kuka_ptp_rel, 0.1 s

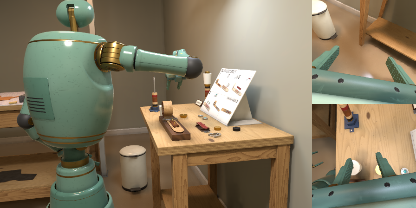R joints 76 57 -66 105 -116 74 -27, 551 -214 1037, 38 46 -80, 77 -64 0, 54. L joints -22 4 0 75 134 -20 -137, 295 226 599, 81 -22 -54, -33 -94 -12, 110. Torso joints 337. Base. Camera -703 -976 1201, 80 57 -17, 57 -82 -4

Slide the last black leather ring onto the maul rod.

R: PTP_REL {A1 -1.55, A2 3.85, A3 0.83, A4 1.69, A5 0.59, A6 -1.40, A7 0.72}
